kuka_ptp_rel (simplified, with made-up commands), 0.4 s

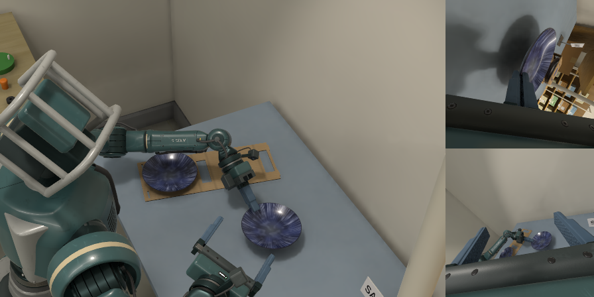R joints 13 50 60 134 -71 84 24, 314 -330 1247, 78 61 -8, 54 -75 -38, 110. L joints 42 24 -42 77 -92 63 31, 546 34 851, 13 -81 -57, 8 -56 82, 2. Torso joints 374. Base. Camera -81 -1038 2289, 32 64 -70, 90 -43 1

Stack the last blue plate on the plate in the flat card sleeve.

R: PTP_REL {A1 -0.02, A2 -0.06, A3 0.02, A4 -0.07, A5 0.01, A6 0.05, A7 -0.09}
L: PTP_REL {A1 -7.10, A2 14.09, A3 5.48, A4 14.31, A5 4.95, A6 1.16, A7 2.45}
L: GRIP(0.0)
